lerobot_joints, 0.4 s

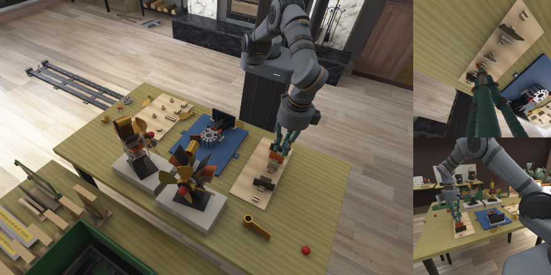R joints -1 -39 40 78 -21 74 -61, 550 277 89, -1 -1 -100, 99 -17 0, 20. Torso joints 711. Base. Camera 1177 339 745, -59 -35 -73, -52 85 1
{"j1.pos": -0.8, "j2.pos": -39.0, "j3.pos": 40.5, "j4.pos": 77.7, "j5.pos": -20.9, "j6.pos": 73.6, "j7.pos": -60.9, "grip.pos": 16, "t1.pos": 711.0, "forward.pos": 0.0, "left.pos": 0.0, "turn_left.pos": 0.0}

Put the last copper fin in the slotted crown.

{"j1.pos": 0.4, "j2.pos": -40.5, "j3.pos": 42.4, "j4.pos": 79.9, "j5.pos": -18.8, "j6.pos": 67.8, "j7.pos": -59.4, "grip.pos": 16, "t1.pos": 711.1, "forward.pos": 0.0, "left.pos": 0.2, "turn_left.pos": 0.0}
